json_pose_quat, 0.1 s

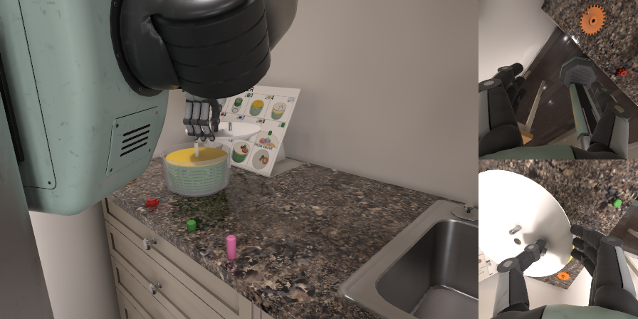R 491 -51 195, 14 -3 -99, -98 14 -15, 43, tips 0 -30 145, 23 27 146, 0 31 146, -23 28 146. L 446 362 209, 0 2 -100, 9 -100 -2, 109, tips 0 64 145, 23 -63 147, 0 -62 147, -23 -63 147. Base. Camera -290 -370 386, 91 28 -31, 29 -96 -2
{"right": {"position": [0.491, -0.051, 0.195], "rotation": [0.044, -0.651, 0.755, -0.059], "gripper": 0.043, "thumb": [0.000, -0.030, 0.145], "index": [0.023, 0.027, 0.146], "middle": [0.000, 0.031, 0.146], "ring": [-0.023, 0.028, 0.146]}, "left": {"position": [0.446, 0.362, 0.209], "rotation": [0.010, -0.999, -0.046, 0.002], "gripper": 0.109, "thumb": [0.000, 0.064, 0.145], "index": [0.023, -0.063, 0.147], "middle": [0.000, -0.062, 0.147], "ring": [-0.023, -0.063, 0.147]}, "base": [0.000, 0.000, 0.000]}

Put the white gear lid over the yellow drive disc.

{"right": {"position": [0.503, 0.008, 0.196], "rotation": [0.042, -0.553, 0.830, -0.065], "gripper": 0.028, "thumb": [0.000, -0.017, 0.141], "index": [0.023, 0.022, 0.145], "middle": [0.000, 0.022, 0.145], "ring": [-0.023, 0.023, 0.145]}, "left": {"position": [0.445, 0.363, 0.209], "gripper": 0.110, "middle": [0.000, -0.063, 0.147]}}
